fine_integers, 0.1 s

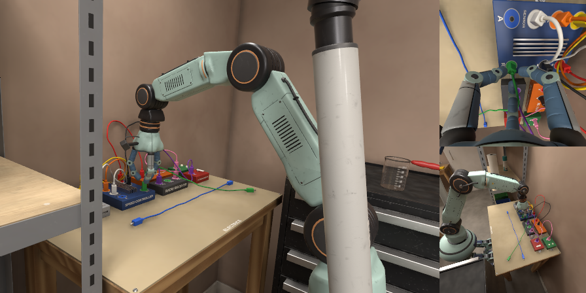R 550 -28 73, 9 -1 -100, 87 -48 8, 23, tips 0 -19 147, 17 10 146, -17 10 147. Base. Camera -112 595 356, 53 -83 -19, -83 -55 8
55024,-2830,7303,26587,15685,1141,2270,0,-1929,14655,1681,1007,14644,-1654,966,14680,0,0,0

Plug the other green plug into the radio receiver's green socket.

54961,-2862,7703,26589,15686,1148,2291,0,-1969,14667,1692,1012,14663,-1720,1003,14680,-11,9,-1
